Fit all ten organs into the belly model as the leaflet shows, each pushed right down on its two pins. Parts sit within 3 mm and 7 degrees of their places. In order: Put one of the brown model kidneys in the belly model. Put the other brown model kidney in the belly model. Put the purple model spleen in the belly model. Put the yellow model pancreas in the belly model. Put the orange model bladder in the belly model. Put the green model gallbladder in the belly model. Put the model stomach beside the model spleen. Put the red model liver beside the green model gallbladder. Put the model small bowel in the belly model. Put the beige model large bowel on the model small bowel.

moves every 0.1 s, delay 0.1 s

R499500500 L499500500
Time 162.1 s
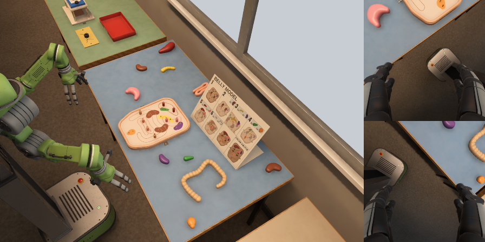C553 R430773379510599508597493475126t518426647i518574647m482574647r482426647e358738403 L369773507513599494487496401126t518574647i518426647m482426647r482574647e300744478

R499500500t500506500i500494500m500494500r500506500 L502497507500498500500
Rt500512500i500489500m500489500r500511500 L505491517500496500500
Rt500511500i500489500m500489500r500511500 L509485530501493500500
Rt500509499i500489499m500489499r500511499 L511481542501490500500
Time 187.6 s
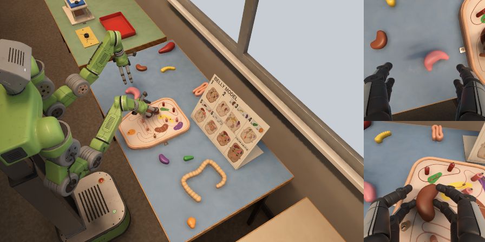C553 R461814513549572549570500429047t518468646i518531647m482525648r482476648e396788415 L424793564513599503518500402126t518574647i518426647m482426647r482574647e368766513

R500507498
R500505499
R499502499
R499501499
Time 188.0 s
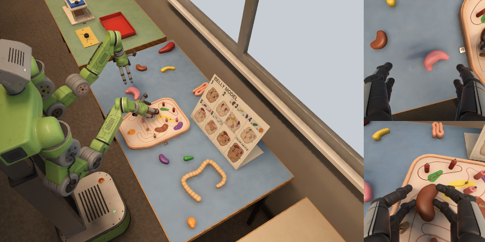C553 R461817513549572549570500429047t518468646i518531647m482525648r482476648e396789415 L424793564513599503518500402126t518574647i518426647m482426647r482574647e368766513

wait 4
R500500499
hold
hold
Rm500504500r500496500
Rm500507500r500493500
Rm500510500r500490500
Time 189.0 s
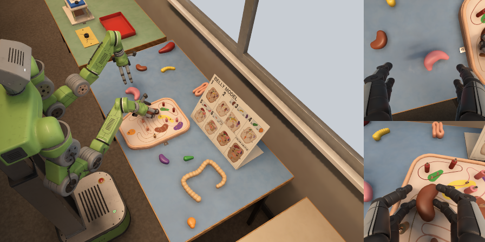C553 R461817513549572549570500429047t518468646i518531647m482526648r482475648e396789415 L424793564513599503518500402126t518574647i518426647m482426647r482574647e368766513

R500500499m500510500r500491500
Rm500507500
Rm500501500r500499500
hold
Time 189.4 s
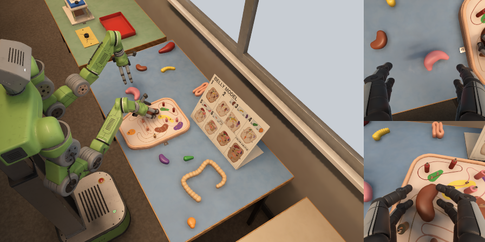C553 R461817513549572549570500429047t518468646i518531647m482535648r482466648e396789415 L424793564513599503518500402126t518574647i518426647m482426647r482574647e368766513

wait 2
R500486499 Lt500494500i500506500m500506500r500494500
R503472498500499500500 Lt500489500i500511500m500511500r500489500
R519464497502496498500m500494500r500505500 Lt500488500i500512500m500512500r500488500
R537467495504492497500m500495499 Lt500491500i500511500m500511500r500489500
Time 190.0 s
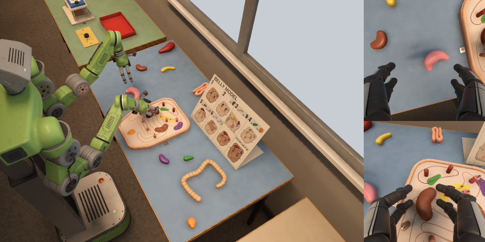C553 R462810513549572550571500430047t518468646i518531647m482534648r482467648e396787416 L424793564513599503518500402116t518566647i518434647m482434647r482566647e368766513

R539476493504491497500r500503499 Lt500494500i500511500m500511500r500489500
R522489494m500499499 Lt500495500i500511500m500511500r500489500
Lt500495500i500511500m500511500r500489500
Lt500493500i500511500m500511500r500489500
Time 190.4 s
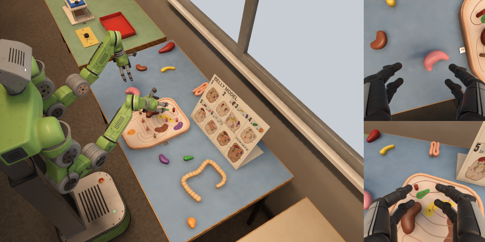C553 R475802511546569557578500437047t518468646i518531647m482529647r482471647e402785417 L424793564513599503518500402094t518557647i518447647m482447647r482553647e368766513

R499499499 Lt500492500i500511500m500511500r500489500
Lt500492500i500511500m500511500r500489500
Lt500492500i500505500m500505500r500495500
Lt500491500i500505500m500505500r500495500
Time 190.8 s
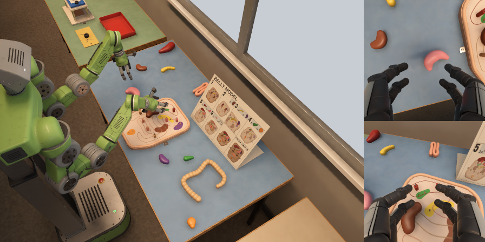C553 R474802511546568557577500437047t518468646i518531647m482529647r482471647e402785417 L424793564513599503518500402072t518548647i518460647m482460647r482540647e368766513

R499499499 Lt500491500
Lt500501500
Lt500493498i500515497m500515497r500485497
R499497499 Lt500497500i500501500m500501500r500499500
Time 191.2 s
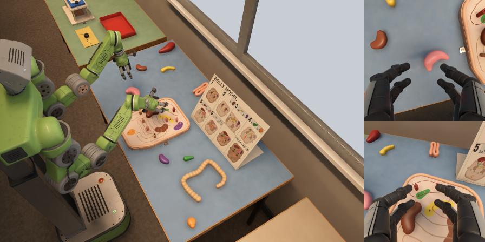C553 R474802511546568557577500437047t518468646i518531647m482529647r482471647e402785417 L424793564513599503518500402062t518541647i518463647m482463647r482537647e368766513

R500486499 Lt500491499i500509499m500509499r500491499
R503475498 Lt500499501i500494501m500494501r500506501
R517474491501503499500
R533479484503507498500
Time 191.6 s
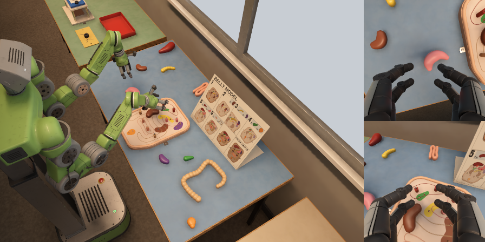C553 R476795510547568557577500436047t518468646i518531647m482529647r482471647e403783418 L424793564513599503518500402050t518535647i518469646m482469646r482531646e368766513

R543490477504509497500 Lt500501500i500497500m500497500r500503500
R547499473503510496500
R547505472503511496500
R543505472503510495500
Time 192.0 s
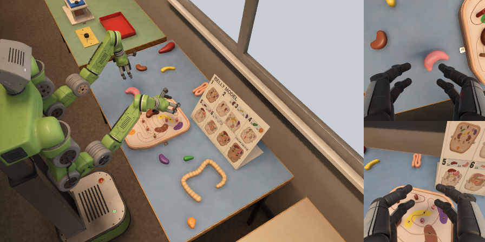C553 R495792500557564553568500427047t518468646i518531647m482529647r482471647e408782417 L424793564513599503518500402056t518536647i518465646m482465646r482535646e368766513

R533506476503508496500
R523504481502506497500
R512501489
R503500496
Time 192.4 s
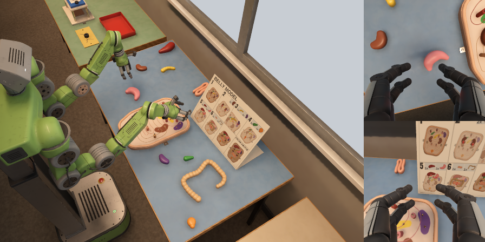C553 R508794491564559548560500420047t518468646i518531647m482529647r482471647e411784415 L424793564513599503518500402056t518536647i518464646m482464646r482536646e368766513

hold
hold
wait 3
L499498498
hold
